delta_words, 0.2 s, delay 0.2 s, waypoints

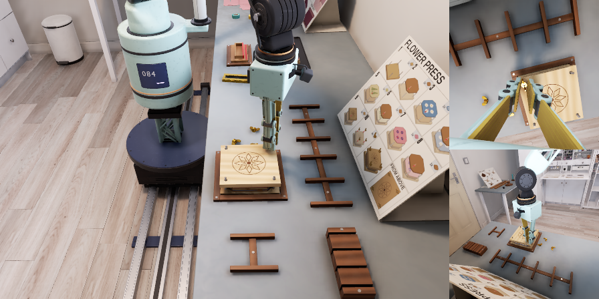R 98 600 727, 0 100 0, -39 0 -92, 15. Base. Camera 674, -3 65 76, 100 4 0

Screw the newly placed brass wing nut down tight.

R away 1 cw 20 close 1
